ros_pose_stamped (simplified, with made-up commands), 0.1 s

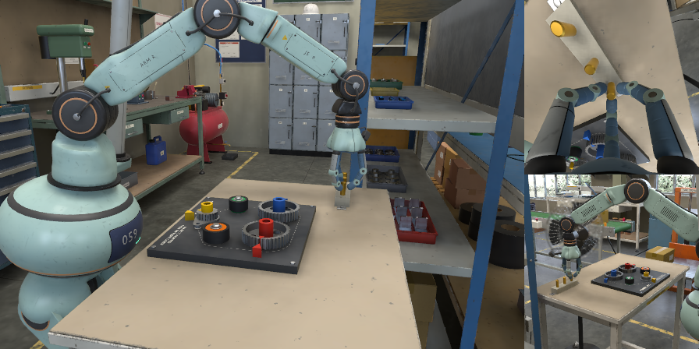R 563 184 55, 0 0 -100, 46 -89 0, 18, tips 0 -17 147, 14 9 147, -15 9 147. Base. Camera 573 -834 359, -21 94 -27, 98 22 0
pose: {position: {x: 0.5632, y: 0.1836, z: 0.0548}, orientation: {x: -0.972, y: -0.234, z: -0.001, w: 0.002}}
gripper: {position: 0.0175}
thumb: {thumb_x: 0.0000, thumb_y: -0.0167, thumb_z: 0.1467}
index: {index_x: 0.0143, index_y: 0.0086, index_z: 0.1466}
middle: {middle_x: -0.0146, middle_y: 0.0086, middle_z: 0.1466}
base: {forward: 0.0000, left: 0.0000, turn_left: 0.000}

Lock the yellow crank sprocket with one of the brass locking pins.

pose: {position: {x: 0.5630, y: 0.1835, z: 0.0552}, orientation: {x: -0.972, y: -0.234, z: -0.001, w: 0.002}}
gripper: {position: 0.0094}
thumb: {thumb_x: 0.0000, thumb_y: -0.0117, thumb_z: 0.1467}
index: {index_x: 0.0103, index_y: 0.0055, index_z: 0.1466}
middle: {middle_x: -0.0106, middle_y: 0.0056, middle_z: 0.1466}
base: {forward: 0.0001, left: 0.0001, turn_left: 0.000}
